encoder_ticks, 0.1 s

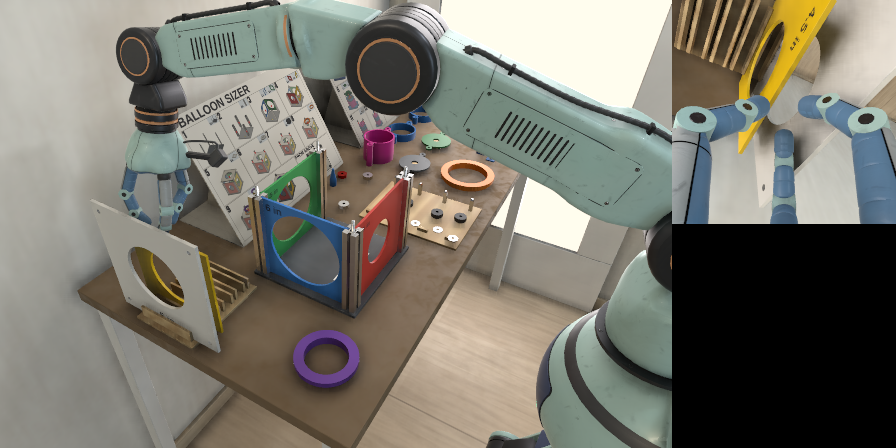R joints -9 55 40 13 75 -84, 665 162 221, 0 24 -97, 2 97 24, 28, tips 0 -22 147, 19 11 147, -19 11 147. Torso joints 280. Base. Camera 101 562 690, 41 -68 -60, -86 -51 0
1949,2676,2503,2195,2905,1098,28,0,-22,147,19,11,147,-19,11,147,280,0,0,2048

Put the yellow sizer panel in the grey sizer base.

1949,2677,2506,2196,2901,1097,28,0,-22,146,19,11,147,-19,11,147,280,0,0,2048
